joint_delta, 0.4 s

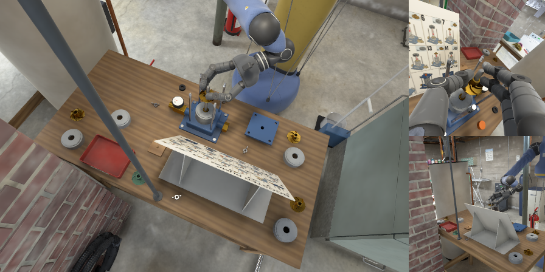R joints 52 10 -62 81 -68 -108 -141, 951 -33 230, 74 -53 -42, -41 -84 35, 15, tips 0 -18 178, 15 23 178, -15 17 179. Torso joints 881. Base. Camera 1378 185 900, -37 -19 -91, -55 83 6

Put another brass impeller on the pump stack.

R533500384438510571594485t500508497i500500500m500496499 B500500500
